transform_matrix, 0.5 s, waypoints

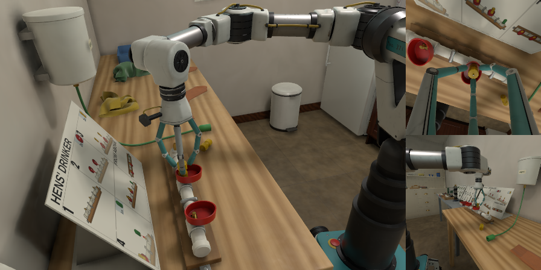R 625 23 109, 0 0 -100, 7 -100 0, 34, tips 0 -23 200, 20 12 200, -21 12 199. Base. Camera 573 650 587, -1 -85 -53, -100 5 -6
matrix: 0.998 0.070 -0.002 0.625 0.070 -0.998 -0.002 0.023 -0.002 0.002 -1.000 0.109; gripper: 0.034; thumb: 0.000 -0.023 0.200; index: 0.020 0.012 0.200; middle: -0.021 0.012 0.199
base: 0.000 0.000 0.000

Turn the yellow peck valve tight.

matrix: 0.192 0.981 0.000 0.626 0.981 -0.192 -0.001 0.023 -0.001 0.000 -1.000 0.109
